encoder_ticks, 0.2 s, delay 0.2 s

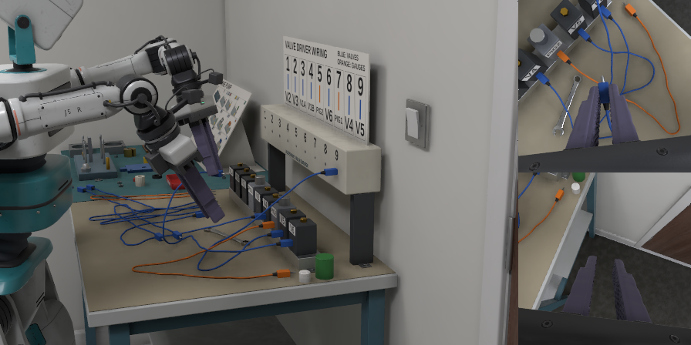R joints 133 77 -123 103 104 -67 -5, 512 -372 221, 44 25 -86, 49 -87 0, 23. L joints 106 22 -91 101 90 -82 59, 484 17 204, 30 -12 -95, -35 -94 1, 13. Torso joints 376. Base. Camera 635 -1699 626, -3 97 -24, 100 2 -2
3565,2925,653,3223,3227,1281,1987,23,3255,2297,1016,3198,3070,1110,2725,13,376,0,0,2048

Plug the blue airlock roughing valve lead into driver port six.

3564,2926,652,3224,3226,1282,1987,23,3273,2322,984,3088,3063,1084,2770,0,377,0,0,2048
